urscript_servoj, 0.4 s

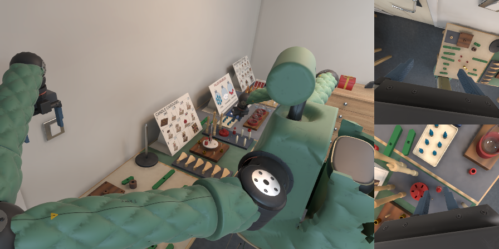R joints 63 100 -93 99 -109 46 -125, 506 -882 135, 24 -24 -94, -70 -71 0, 34. L joints 110 58 -91 102 103 -103 45, 742 362 575, 0 0 -100, 0 -100 0, 110. Torso joints 770. Base. Camera -8 764 1051, 42 -75 -50, -85 -52 6
servoj([1.0918, 1.7461, -1.6159, 1.7243, -1.9004, 0.8108, -2.1870]) # right
rq_move(176) # right
servoj([1.9155, 1.0203, -1.5904, 1.7856, 1.8059, -1.7960, 0.7901]) # left
rq_move(0) # left
set_torso([0.770])
set_base([0.000, 0.000, 0.0000])

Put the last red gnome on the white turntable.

servoj([1.0684, 1.7241, -1.6349, 1.7008, -1.9084, 0.7673, -2.1749]) # right
servoj([1.9158, 1.0210, -1.5903, 1.7864, 1.8060, -1.7961, 0.7904]) # left
